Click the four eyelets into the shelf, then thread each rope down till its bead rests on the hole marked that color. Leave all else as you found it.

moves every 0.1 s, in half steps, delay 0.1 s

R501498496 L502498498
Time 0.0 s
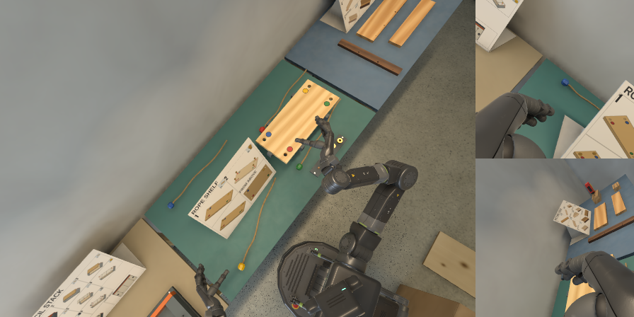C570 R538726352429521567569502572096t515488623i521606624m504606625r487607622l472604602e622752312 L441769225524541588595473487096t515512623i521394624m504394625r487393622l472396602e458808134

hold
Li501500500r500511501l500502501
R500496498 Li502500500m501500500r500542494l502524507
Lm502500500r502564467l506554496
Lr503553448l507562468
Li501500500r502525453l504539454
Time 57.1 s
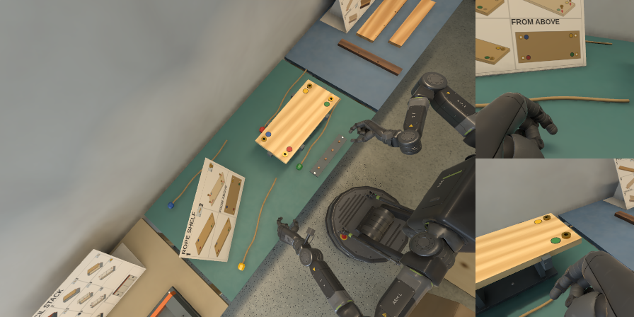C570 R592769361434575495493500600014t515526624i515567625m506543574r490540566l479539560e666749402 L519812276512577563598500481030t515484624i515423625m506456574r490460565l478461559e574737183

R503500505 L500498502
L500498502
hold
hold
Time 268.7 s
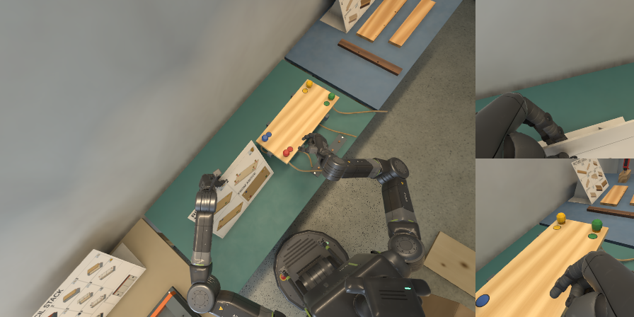C570 R537762352439574528542500591017t515524625i515569626m507544574r490541566l478539560e623767318 L448759314544586525579476444004t516465624i524446626m509445624r490457556l478458551e443733211

L489504504t499515500i500484500m499485501r500501504l501502505
L494492501t499517500i500482500m498482501r500502507l501503506
L494478501t500511501i500484500m498487501r500501504l500502503
L486466503t500505500i500491500m498492500r500500503l500500502
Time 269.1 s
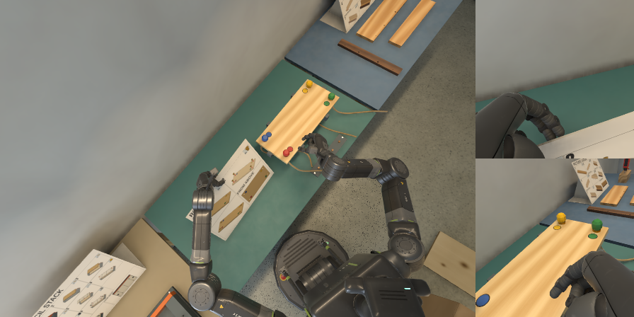C570 R537762352439574528542500591017t515524625i515569626m507544574r490541566l478539560e623767318 L446759315544586525579476444037t515480624i524429626m508429625r490459561l479460556e443733211

L479452507i500497500r500500502l500500502
L477440505r500500502
L502436489i500501500e506464501
L530442467r500501501l501500501
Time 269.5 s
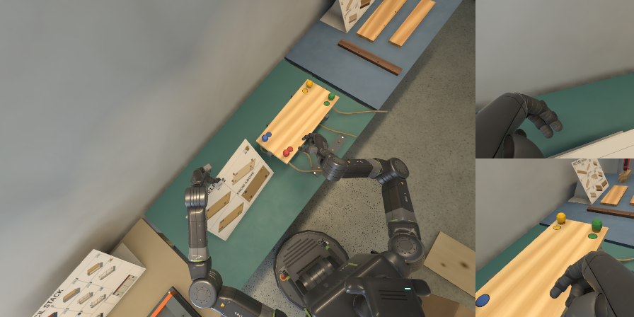C570 R537762352439574528542500591017t515524625i515569626m507544574r490541566l478539560e623767318 L442750316544586525579476444044t515483624i524423625m507423625r490459564l478461558e445729214

L553456450r500501501
L558470447
L541486463r500501501
hold
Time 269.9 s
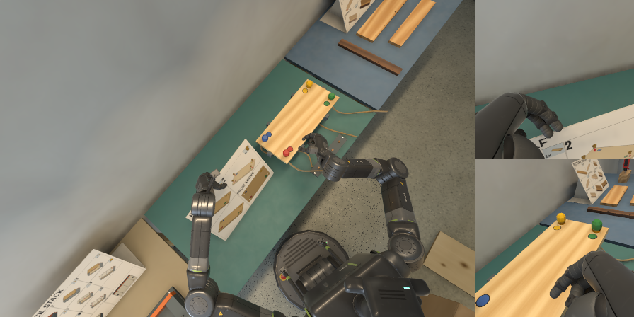C570 R537762352439574528542500591017t515524625i515569626m507544574r490541566l478539560e623768318 L452742307543586526580476445045t515483624i524424625m507423625r490459565l479461559e443725208

Lr500500501
hold
hold
B496499500
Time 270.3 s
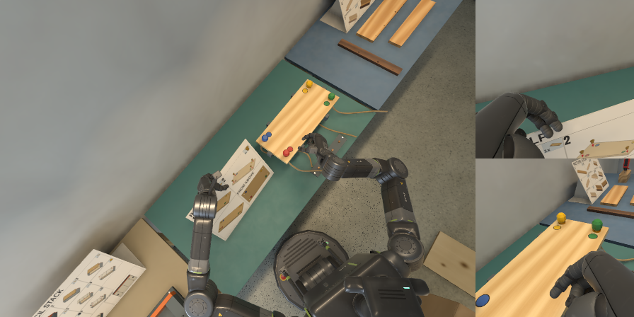C570 R537762352439574528542500591017t515524625i515569626m507544574r490541566l478539560e623768318 L452742307544586525580476445044t515483624i524424625m507423625r490460566l479461559e443725207

B485496500
B470492500
B456488500
B447486500
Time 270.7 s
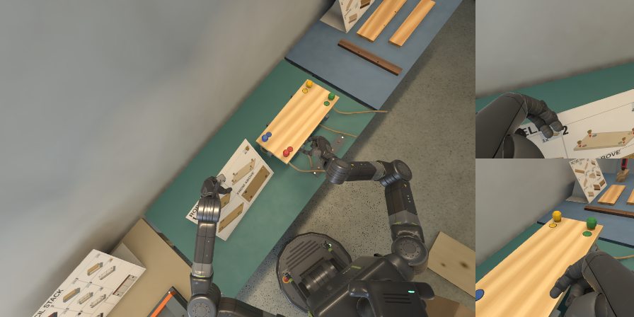C570 R545762345440575528542500591017t515524625i515569626m507544574r490541566l478539560e632768311 L460743300544586525579475444044t515483624i524424625m507423625r490460566l479461559e451725199

B445486500
B450487500
B460489501
B475493501
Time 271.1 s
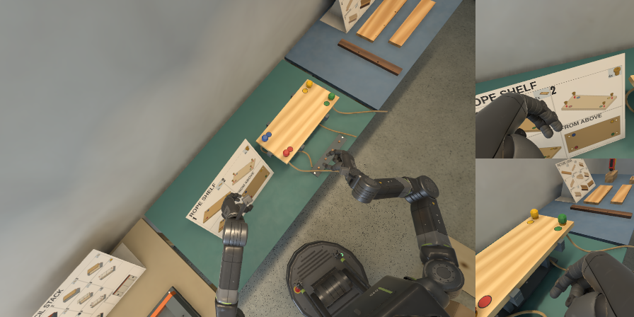C570 R562761331439574529542500591017t515524625i515569626m507544574r490541566l478539560e645768300 L477741285543586526580477444044t515483624i524424625m507423625r490460566l479461559e465725189

hold
hold
hold
hold
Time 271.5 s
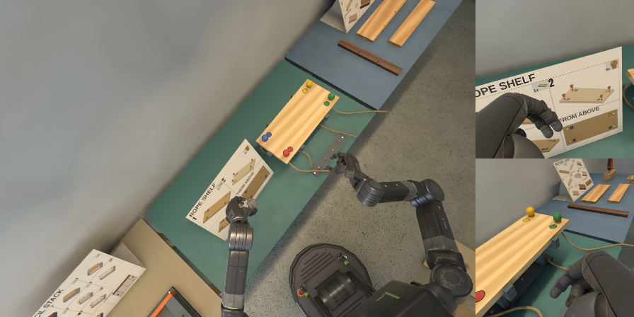C570 R564762330439574528542500591017t515524625i515569626m507544574r490541566l478539560e649768296 L479742284544586525580476445044t515483624i524424625m507423625r490460566l479461559e470725185

hold
hold
hold
hold
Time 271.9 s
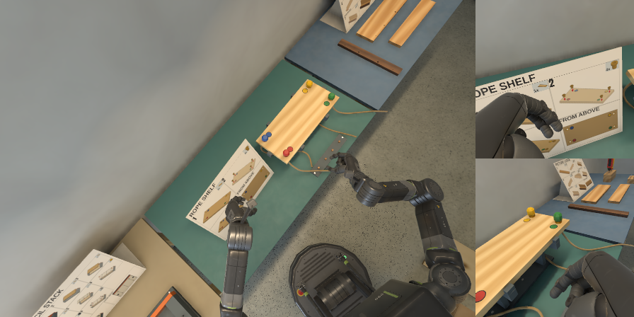C570 R564761329439574528542500591017t515524625i515569626m507544574r490541566l478539560e649768296 L479742284544586525580476445044t515483624i524424625m507423625r490460566l479461559e470725184

hold
hold
hold
hold
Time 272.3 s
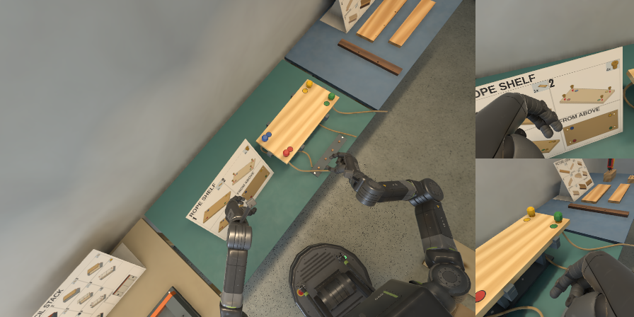C570 R564762330439574528542500591017t515524625i515569626m507544574r490541566l478539560e649768296 L479742284544586525580476445044t515483624i524424625m507423625r490460566l479461559e470725185

hold
hold
hold
hold
hold
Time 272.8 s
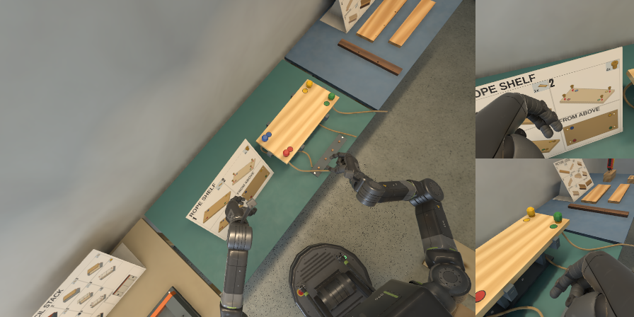C570 R564762329439574528542500591017t515524625i515569626m507544574r490541566l478539560e649768296 L479742284544586525580476445044t515483624i524424625m507423625r490460566l479461559e470725185

hold
hold
hold
hold
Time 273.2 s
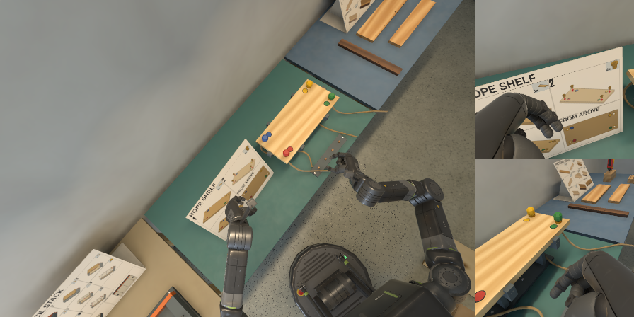C570 R564762329439574528542500591017t515524625i515569626m507544574r490541566l478539560e649768296 L479742284544586525580476445044t515483624i524424625m507423625r490460566l479461559e470725185

hold
hold
hold
hold
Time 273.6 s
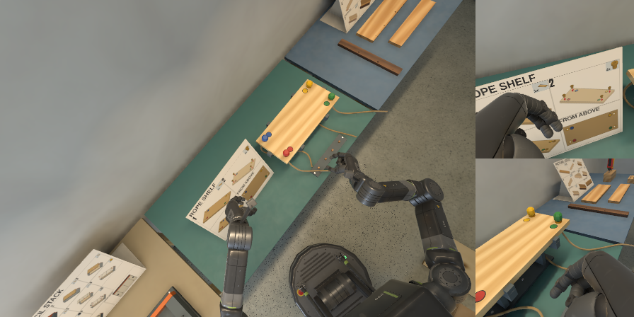C570 R564762329439574528542500591017t515524625i515569626m507544574r490541566l478539560e649768296 L479742284544586525580476445044t515483624i524424625m507423625r490460566l479461559e470725185

done
